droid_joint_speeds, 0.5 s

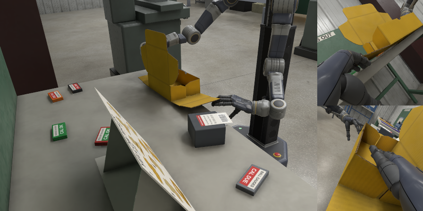R joints 11 52 -20 27 75 -90 -92, 558 -83 808, -16 37 -91, 8 93 36, 29, tips 56 104 74, 27 141 100, 5 154 102, -17 145 98, -40 122 85. L joints 37 10 15 61 84 -92 -110, 451 282 772, 58 -52 -63, -46 43 -78, 89, tips 15 5 125, 21 -98 126, 5 -100 125, -13 -99 122, -28 -100 105. Torso joints 574. Base. Camera 1118 1177 1380, -33 -82 -46, -91 40 -6

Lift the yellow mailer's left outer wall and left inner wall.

[0.00, 0.00, 0.00, 0.01, 0.00, 0.00, 0.01, 0.71, 0.000, 0.000, 0.000, -0.001, -0.005, 0.004, 0.000, 0.000, 0.000, 0.000, 0.000, 0.000, 0.000, 0.003, 0.000, 0.04, 0.23, -0.27, 0.44, -0.22, -0.16, 0.64, 0.47, 0.000, -0.009, -0.004, 0.000, 0.026, -0.002, -0.001, 0.032, 0.001, 0.000, 0.026, 0.000, 0.000, 0.021, 0.009, -0.001, 0.000, 0.000, 0.000]
